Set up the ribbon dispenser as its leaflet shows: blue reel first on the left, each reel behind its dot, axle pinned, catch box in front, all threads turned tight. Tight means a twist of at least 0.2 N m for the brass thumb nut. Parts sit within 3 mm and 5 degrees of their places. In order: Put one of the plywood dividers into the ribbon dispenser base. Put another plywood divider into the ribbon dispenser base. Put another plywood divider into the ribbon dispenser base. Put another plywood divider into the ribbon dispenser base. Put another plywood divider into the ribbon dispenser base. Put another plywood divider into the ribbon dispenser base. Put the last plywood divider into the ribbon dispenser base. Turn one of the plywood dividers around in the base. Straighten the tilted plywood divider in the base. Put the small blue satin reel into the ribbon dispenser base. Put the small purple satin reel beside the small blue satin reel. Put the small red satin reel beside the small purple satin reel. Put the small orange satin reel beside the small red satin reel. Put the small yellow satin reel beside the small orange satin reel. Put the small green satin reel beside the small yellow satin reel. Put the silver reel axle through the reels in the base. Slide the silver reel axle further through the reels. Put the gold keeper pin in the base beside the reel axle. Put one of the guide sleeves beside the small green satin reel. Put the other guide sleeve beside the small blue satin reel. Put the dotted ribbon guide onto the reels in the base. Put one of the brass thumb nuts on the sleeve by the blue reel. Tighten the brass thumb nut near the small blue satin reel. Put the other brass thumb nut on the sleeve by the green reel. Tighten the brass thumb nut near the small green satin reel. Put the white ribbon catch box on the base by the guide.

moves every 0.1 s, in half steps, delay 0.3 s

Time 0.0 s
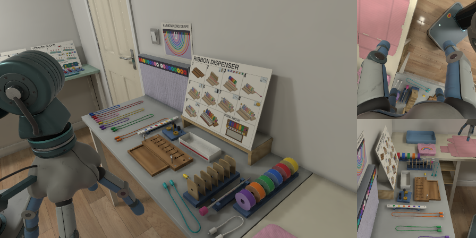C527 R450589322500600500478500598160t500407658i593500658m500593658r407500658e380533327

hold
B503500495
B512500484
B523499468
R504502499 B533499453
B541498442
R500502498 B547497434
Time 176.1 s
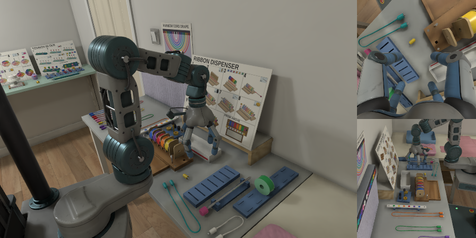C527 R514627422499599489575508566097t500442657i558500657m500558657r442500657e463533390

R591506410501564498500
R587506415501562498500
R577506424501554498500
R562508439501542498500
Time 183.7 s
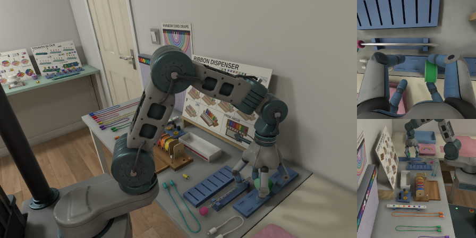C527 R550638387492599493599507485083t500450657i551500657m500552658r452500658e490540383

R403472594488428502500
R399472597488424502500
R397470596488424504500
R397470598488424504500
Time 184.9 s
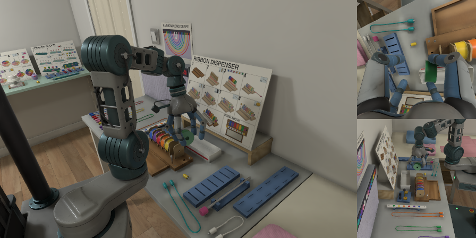C527 R495619439516596475530519593083t500450657i551500657m500552658r452500658e452533399

R498506506499498502500
hold
R501500498
hold
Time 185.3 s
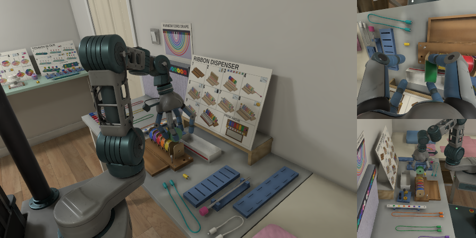C527 R489620444519595476516521596083t500450657i551500657m500552658r452500658e450533401

hold
hold
hold
hold
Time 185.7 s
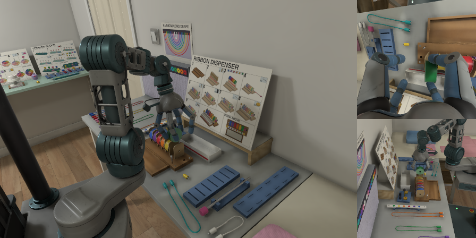C527 R489621444518595475516522596083t500450657i551500657m500552658r452500658e450533401

hold
R500506500497500497500
R498510499495500496500
R497510503
R497504503
R496502505
R496502505
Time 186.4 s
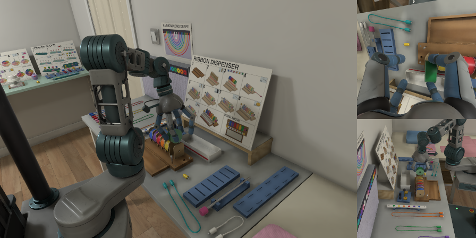C527 R489622444520594473517523596083t500450657i551500657m500552658r452500658e450533403

R499508502506500502500
R504516495510500506500
R506524490515502511500
R506532490518500514500
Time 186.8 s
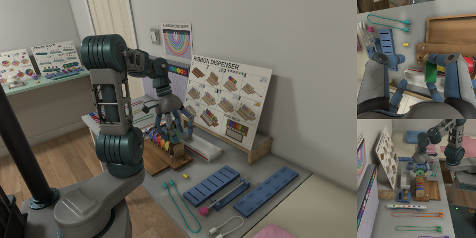C527 R488623445520595475516522596083t500450657i551500657m500552658r452500658e450533403

R506542492518500514500
R505552493516500513500
R502554496
R501548498505500504500
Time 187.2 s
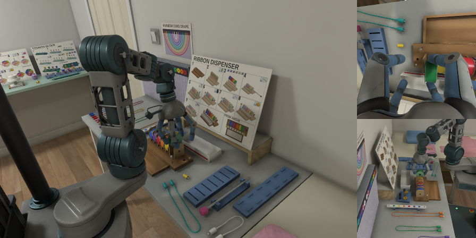C527 R489630443512598485515513598083t500450657i551500657m500552658r452500658e452533397

R500530500
hold
hold
hold
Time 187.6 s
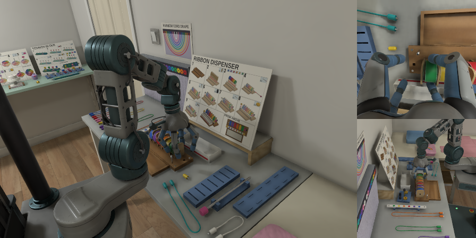C527 R490640443508599489515510598083t500450657i551500657m500552658r452500658e456533399

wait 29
Rt500499500i499500500m500498500r498500500
Rt500495500i503500500m500502500r494500500
Rt500492500i506500500m500506500r491500500
Ri507500500m500506500r491500500
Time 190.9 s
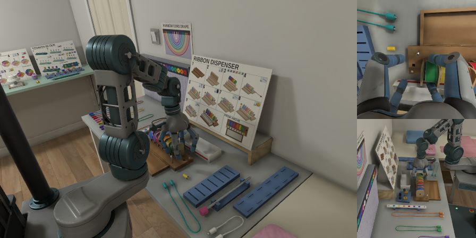C527 R490640443508599489515509598083t500450657i551500657m500552658r452500658e456533399

Rm500505500
Rt500498500i503500500
hold
hold
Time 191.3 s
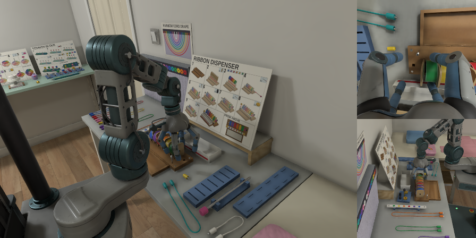C527 R490640443508599489515509598096t500442657i558500657m500557658r443500658e456533399

R500486500
R501464498t500502500i497500500m500498500r502500500
R503452488500506500500t500512500i488500500m500488500r512500500
R507456473503518499500
R517474444504538500500t500512500i488500500m500488500r512500500
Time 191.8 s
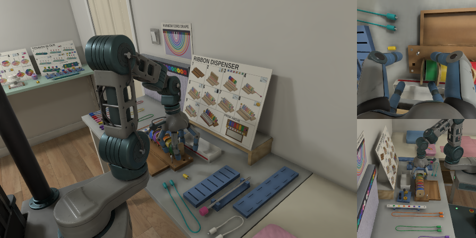C527 R490636443508599490515509598097t500442657i558500657m500558658r442500657e455533397

R526498411504560500500t500512500i488500500m500487500r512500500
R534512386506576500500t500512500i488500500m500487500r512500500e475504446
R537516375506584500500t500507500i492500500m500492500r508500500
R528512395506570500500t500503499i495500499m500495499r505500499
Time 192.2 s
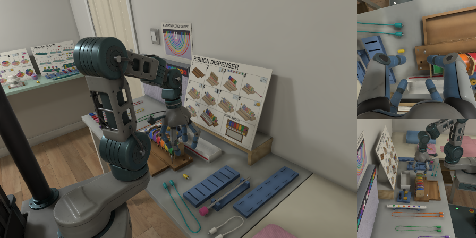C527 R493631432506599491540506591069t500456658i545500657m500545658r455500658e451533387

R518508430503546499500t500503500i496500500m500496500r505500500
R512506455501530498500t500503499i496500499m500495499r504500499
R512506462500526500500t500500501i500500501m500499500r501500500
R514506460502526501500t500501499i498500499m500497499r502500499e482502523
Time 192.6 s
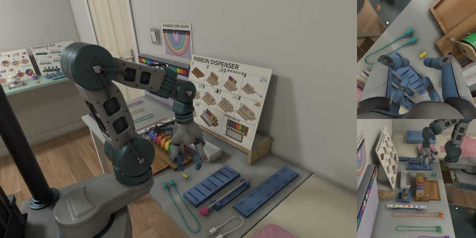C527 R499633411502600494578503562052t500464657i536500657m500536657r464500657e446534378

R512504460503528499500t500500501i500500501m500501500r500500501e473500545
R513506447503536499500t500502499i497500499m500496499r503500499e477498551
R525510413504556500500i497500499e500496541
R532514392505572498500t500501500i499500500m500501500r500500501e522496531
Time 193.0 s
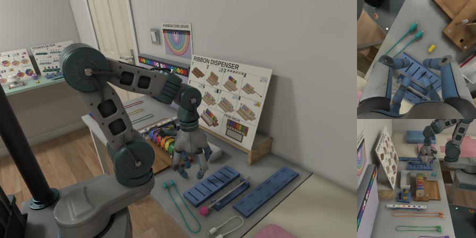C527 R501635403501600495589502545048t500466657i534500657m500533657r466500657e443534382

R530512396505570498500t500499501r499500501e538494522
R522514416503556499500t500499501i501500501m500503501e543494516
R513522447502536501500e542496509
R507522473500518500500e531498504
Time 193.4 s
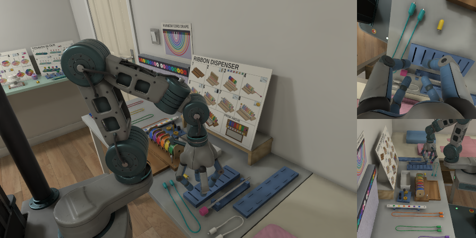C527 R507637383500600499600500502046t500467657i533500657m500532657r467500657e446533389

R504514491
R501504498
hold
hold
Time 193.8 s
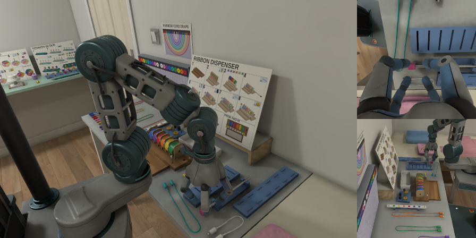C527 R509641376499600501599501484048t500466658i533500657m500534657r467500658e453532390

hold
R499514502500498500500
R499530502e522500505
R499536502500498500500e529502508
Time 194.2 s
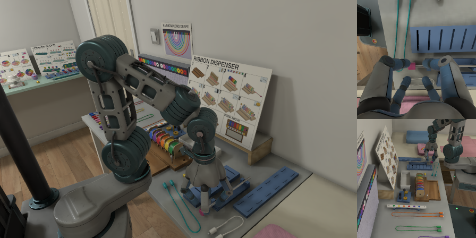C527 R509641376500600500599500485049t500466658i533500657m500534658r467500658e453532390

R499532502e526502504
R500518500
hold
R498500499
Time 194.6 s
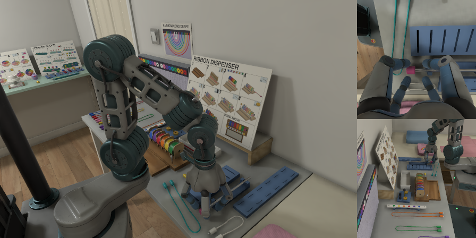C527 R509648376500600500599500486048t500466658i533500657m500534658r467500658e458533390

Rt500505500i495500500m500495500r505500500
hold
Rt500505500i495500500m500495500r505500500
Rt500505500i495500500m500495500r505500500
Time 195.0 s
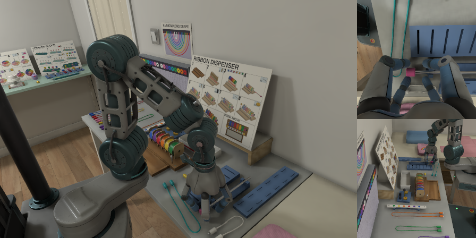C527 R509648376500600500599500486047t500467658i533500657m500533658r467500658e459533390

Rt500505500i495500500m500495500r505500500
Rt500503500i495500500m500495500r505500500
Rt500500499i495500500m500495500r500500499
Rt500499499i495500500m500495500
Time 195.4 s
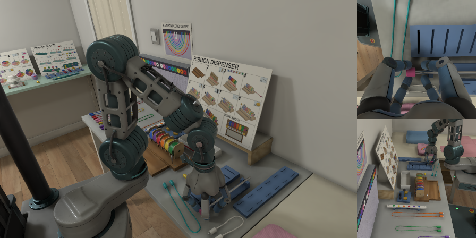C527 R509648376500600500599500486035t500473658i526500657m500527658r473500658e459533390

Ri495500500m500495500
Ri495500500m500495500
Ri495500500m500495500
Ri495500500m500495500
